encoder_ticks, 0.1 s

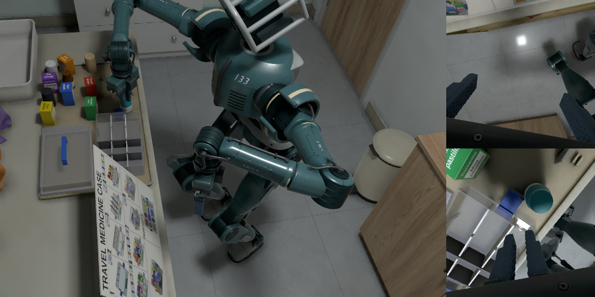R joints 105 65 -103 126 -84 86 -53, 359 -247 912, 0 1 -100, -91 -41 0, 14. L joints 124 62 -106 116 111 -97 7, 381 268 1022, 0 0 -100, -72 -69 0, 110. Torso joints 325. Base. Camera 783 780 2008, -42 -48 -77, -82 57 9
3248,2784,872,3484,1095,3030,1441,14,3463,2754,847,3367,3308,946,2125,110,325,0,0,2048

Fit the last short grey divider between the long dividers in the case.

3249,2844,869,3501,1084,3046,1496,14,3463,2754,847,3367,3308,946,2125,110,325,0,0,2048
